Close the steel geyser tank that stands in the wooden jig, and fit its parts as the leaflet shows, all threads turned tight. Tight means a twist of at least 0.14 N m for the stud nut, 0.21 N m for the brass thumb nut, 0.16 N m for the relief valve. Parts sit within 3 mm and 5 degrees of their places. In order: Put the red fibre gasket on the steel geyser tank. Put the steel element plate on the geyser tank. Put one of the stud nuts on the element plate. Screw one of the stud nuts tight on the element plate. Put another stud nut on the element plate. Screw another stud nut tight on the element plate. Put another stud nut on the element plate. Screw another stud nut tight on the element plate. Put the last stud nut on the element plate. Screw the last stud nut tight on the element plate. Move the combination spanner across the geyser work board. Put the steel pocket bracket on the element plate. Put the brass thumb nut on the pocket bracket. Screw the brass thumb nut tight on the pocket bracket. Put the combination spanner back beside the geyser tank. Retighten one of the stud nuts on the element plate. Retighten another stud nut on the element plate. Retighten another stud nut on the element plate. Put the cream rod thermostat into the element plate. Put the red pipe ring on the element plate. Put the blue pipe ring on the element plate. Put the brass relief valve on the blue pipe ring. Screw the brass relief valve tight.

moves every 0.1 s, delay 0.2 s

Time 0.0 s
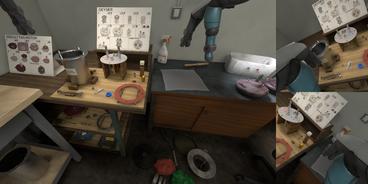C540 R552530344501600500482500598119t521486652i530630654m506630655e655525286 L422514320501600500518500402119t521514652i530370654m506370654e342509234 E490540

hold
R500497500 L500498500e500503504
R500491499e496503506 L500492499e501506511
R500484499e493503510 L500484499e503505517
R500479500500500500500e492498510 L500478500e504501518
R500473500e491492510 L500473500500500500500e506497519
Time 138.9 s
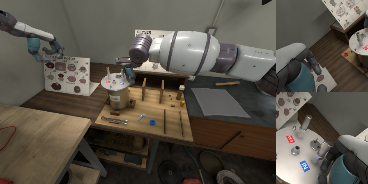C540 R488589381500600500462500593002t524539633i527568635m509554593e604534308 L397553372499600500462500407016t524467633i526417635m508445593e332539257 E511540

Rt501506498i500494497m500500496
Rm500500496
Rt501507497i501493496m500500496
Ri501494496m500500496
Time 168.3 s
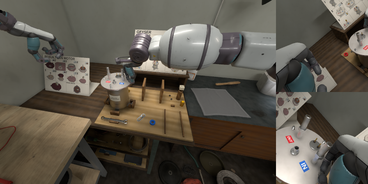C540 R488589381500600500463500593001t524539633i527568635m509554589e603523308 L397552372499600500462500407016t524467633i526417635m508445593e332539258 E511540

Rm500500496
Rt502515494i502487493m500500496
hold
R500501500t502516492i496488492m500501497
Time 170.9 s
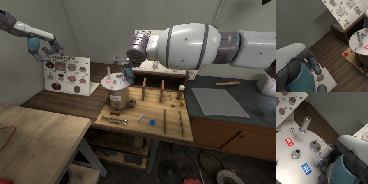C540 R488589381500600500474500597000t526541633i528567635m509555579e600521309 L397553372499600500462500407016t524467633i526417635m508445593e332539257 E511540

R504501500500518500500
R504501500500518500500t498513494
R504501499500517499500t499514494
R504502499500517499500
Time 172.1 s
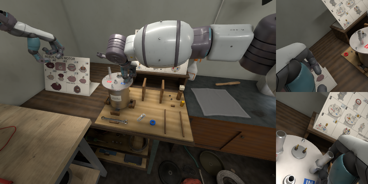C540 R489589380499600500547500588000t527548632i529562634m509555579e582518315 L397553372499600500462500407016t524467633i526417635m508445593e332539257 E511540

R503502498500516499500t500514493
R504502498500511499500
hold
R504502500
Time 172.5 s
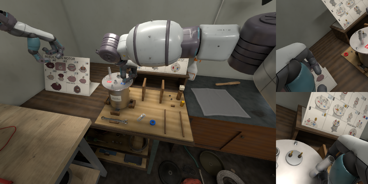C540 R489589380500600500566500576000t526548632i529562633m509555579e577518316 L397553372499600500462500407016t524467633i526417635m508445593e332539257 E511540

hold
Rt500513493i502487492
R501500500t500511495i502490494
Rt499508496i501492496m500500502
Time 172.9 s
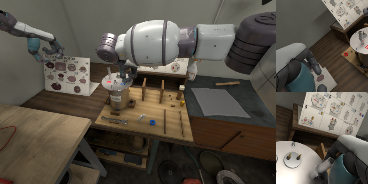C540 R489589380500600500567500574000t527548632i529562633m509555579e576518317 L397553372499600500462500407016t524467633i526417635m508445593e332539257 E511540

Rt499506497i501496498m500500503
Rt499507497m500500503
Ri501495497m500500502
R502501499500501500500t499508496i501494496
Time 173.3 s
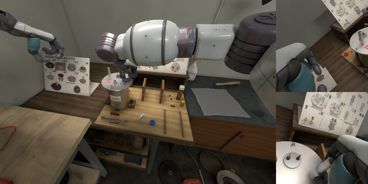C540 R488589380500600500567500574000t527547632i529562634m509555581e576518316 L397553372499600500462500407016t524467633i526417635m508445593e332539257 E511540

R502501499500505500500t499508496
R501500499500508500500t499509496i500493496
R501500499500510500500i500492495
R501501499500509500500t499510495
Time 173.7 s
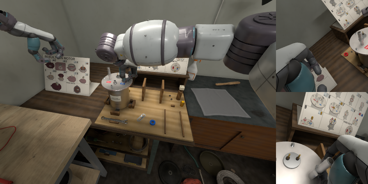C540 R488589380500600500569500572000t527548632i530563634m509555582e575518317 L397553372499600500462500407016t524467633i526417635m508445593e332539257 E511540

R502501498500505500500i502491495m500500499
R502500498t500507496
Rt499505498i501493497m500500501
Rt499502499i501496499m500499502
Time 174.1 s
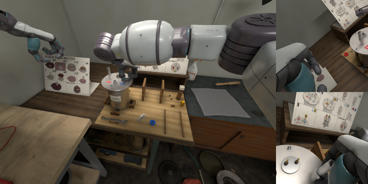C540 R488589380500600500577500564000t526548632i528563634m509555582e572519317 L397553372499600500462500407016t524467633i526417635m508445593e332539257 E511540

R500500499500500500500m500499504
hold
R501500499i500499499m500500503
Ri500498498
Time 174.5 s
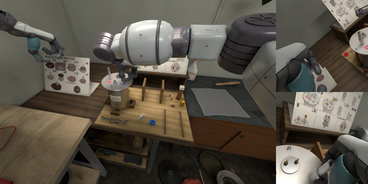C540 R488588380500600500577500564000t526547633i529563635m509554585e572519317 L397553372499600500462500407016t524467633i526417635m508445593e332539257 E511540

Rt499504498
R502500498t499500499i499502499m500500502
R503501497499501500500t499494500i498511501m500500503
Rt499490501i498514501
Rt499491501i498516502m500500503
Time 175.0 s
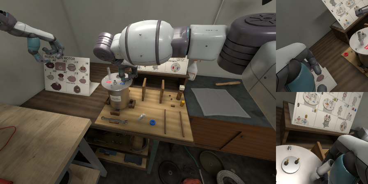C540 R488589380500600500577500564000t525546632i528566634m509554589e572519317 L397553372499600500462500407016t524467633i526417635m508445593e332539257 E511540

Rt500494501i499511501m500500503
Ri500504500
Rt500499500i500499500
hold
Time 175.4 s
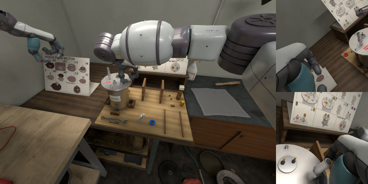C540 R488589380500600499577500564011t524536634i526582636m509554592e572519318 L397553372499600500462500407016t524467633i526417635m508445593e332539257 E511540

hold
R500499500
hold
hold
hold
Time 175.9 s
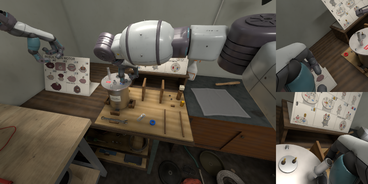C540 R488589380500600499577500564011t524536633i526580636m509554592e572519318 L397553372499600500462500407016t524467633i526417635m508445593e332539257 E511540

R500500500500496500500
R500500500500491500500
R501500500501487500500
R500500501501484500500
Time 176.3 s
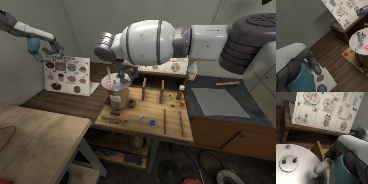C540 R488589380500600499573500568011t524536633i526580636m509554592e573519317 L397553372499600500462500407016t524467633i526417635m508445593e332539257 E511540

R500500501500483500500
R500500501500482501500
R500500501500482501500
R501499501500482501500
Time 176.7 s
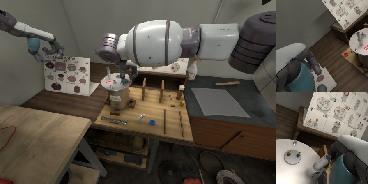C540 R488589380500600500554500584011t524536633i526580636m509554592e580518316 L397553372499600500462500407016t524467633i526417635m508445593e332539257 E511540

R501499500500482500500
R500500501501482500500
R499500501501482501500
R500500501500482501500
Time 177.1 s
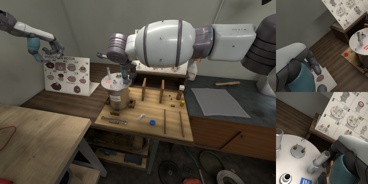C540 R488588380501600500533500594011t524536633i526580636m509554592e585518314 L397553372499600500462500407016t524467633i526417635m508445593e332539257 E511540

R501500501500482501500
R501500501500483501500
R500500501500483501500
R500500501500482500500
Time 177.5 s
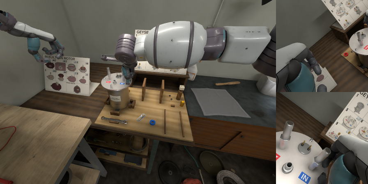C540 R488588381500600500507500600011t524536633i526580636m509554592e593519312 L397553372499600500462500407016t524467633i526417635m508445593e332539257 E511540

R500500500500482500500
R500499500500484501500
R501500501500486501500
R500500501500487501500
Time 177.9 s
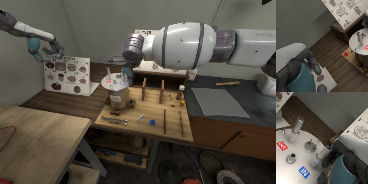C540 R488588381500600500481500598011t524536633i526580636m509554592e599521309 L397553372499600500462500407016t524467633i526417635m508445593e332539257 E511540

R500500501500489500500
R500500501500492500500
R500500500
hold
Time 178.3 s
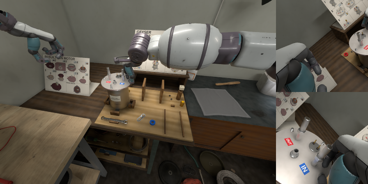C540 R488588381500600501463499593011t524536633i526580636m509554592e603523308 L397553372499600500462500407016t524467633i526417635m508445593e332539257 E511540

hold
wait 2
R502502499499499500500t500503500i500496500
R503504499t500505500i500495500
Ri501495500
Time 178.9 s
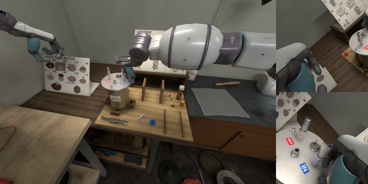C540 R488588381500600500462500593011t524536633i526580636m509554592e603523308 L397553372499600500462500407016t524467633i526417635m508445593e332539257 E511540

Rt500498500i501495500
Ri501495500
Ri501495500
Ri500495500
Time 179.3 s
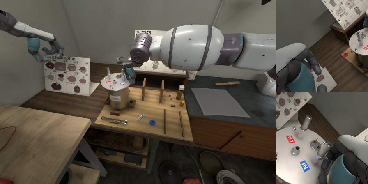C540 R489589381500600500462500592006t524537633i527572636m509554592e604524308 L397553372499600500462500407016t524467633i526417635m508445593e332539257 E511540

Ri500495500
Rt500504499i500498498
Rt501511496i502493495m500500497
Rt502516494i503488492m500499496
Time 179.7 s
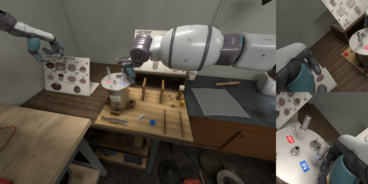C540 R489589381500600500462500592004t524537633i527568636m509554592e604524308 L397553372499600500462500407016t524467633i526417635m508445593e332539257 E511540

Rm500500496
Rt501516493i501486492m500500496
Rt501516493i500485492m500500496
Rt501517492i499485491m500500496
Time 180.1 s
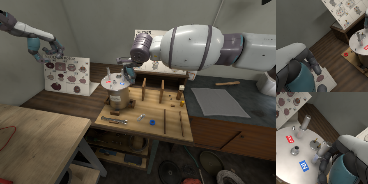C540 R489589381500600500462500592001t525539633i531568635m509554588e604523308 L397553372499600500462500407016t524467633i526417635m508445593e332539257 E511540

Rm500500496
R501502501500501500500
R501502500500506500500t503517492m500500496
R501502500500513500500
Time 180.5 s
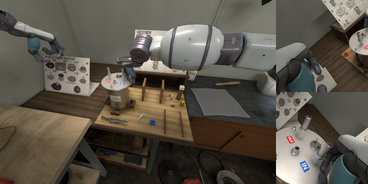C540 R489589381500600500462500593001t524540634i529568636m509554582e604523308 L397553372499600500462500407016t524467633i526417635m508445593e332539257 E511540

R501502500500517500500
R501502500500517499500m500502499e489492504
R501502500500517499500
R502502500500517500500
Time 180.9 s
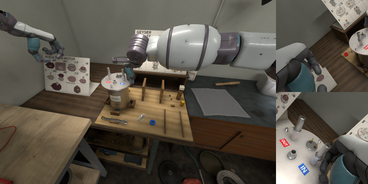C540 R489589381499600500479500598001t522540633i529568636m509554580e602523309 L397553372499600500462500407016t524467633i526417635m508445593e332539258 E511540

R502502500500517500500
R501502500500517499500
R501502500500518499500
R500502499499518500500t506517492i501486492
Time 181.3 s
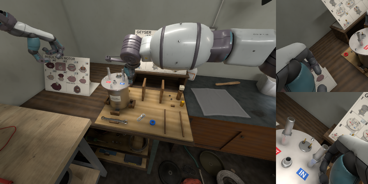C540 R490589381499600500504500600001t522540633i529567635m509556579e597520310 L397553372499600500462500407016t524467633i526417635m508445593e332539258 E511540

R501502499499517500500
R501502499500517499500
R501502499500518499500
R500500500500498500500
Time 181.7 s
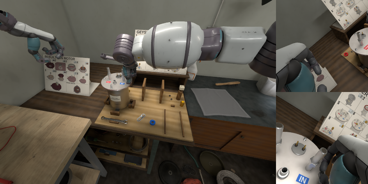C540 R490589380499600500528501596001t521540633i530567635m509556579e591519312 L397553372499600500462500407016t524467633i526417635m508445593e332539257 E511540

hold
Rt507517491
hold
hold
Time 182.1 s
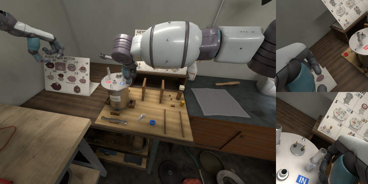C540 R490589380499600500529500596001t522540634i529567636m509556579e590519313 L397553372499600500462500407016t524467633i526417635m508445593e332539258 E511540

R500501500500508500500
R500501500500516500500
R500501499500520500500
R500501500500519500500
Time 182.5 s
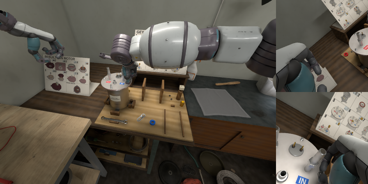C540 R490589380499600500536500593001t523540634i529567636m509556579e589519313 L397553372499600500462500407016t524467633i526417635m508445593e332539258 E511540

R500501500500513500500
hold
Rt508518491
hold
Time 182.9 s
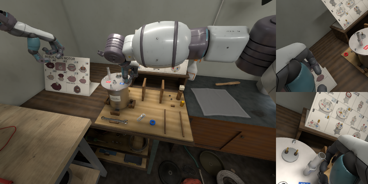C540 R490589380498600501555500584001t522540634i529567636m509556579e583519315 L397553372499600500462500407016t524467633i526417635m508445593e332539258 E511540

R500501501499502499500
R500501501499509500500
R500501500500515500500
R499501500500511500500
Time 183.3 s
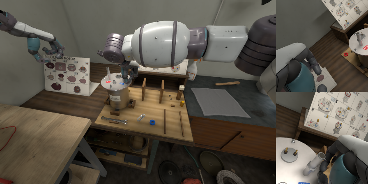C540 R490589380499600500559501581001t523540634i529567636m509556579e581519316 L397553372499600500462500407016t524467633i526417635m508445593e332539258 E511540

R499501501500505499500
hold
hold
Rt506514493i500489493
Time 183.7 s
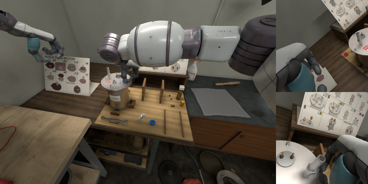C540 R490588380499600500566500575002t523540634i529567636m509556579e579519316 L397553372499600500462500407016t524467633i526417635m508445593e332539258 E511540

Rt502505498i500496498
Rt500499500i501500500
Ri502501500
Ri501502500
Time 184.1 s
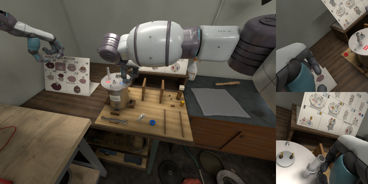C540 R490588380499600500566500575002t523539634i528567636m509556579e578519316 L397553372499600500462500407016t524467633i526417635m508445593e332539258 E511540

Rt499498500
Rt500496500i500504500
Rt500494500i499509500m500499504
Rt501494500i498511500m500500507
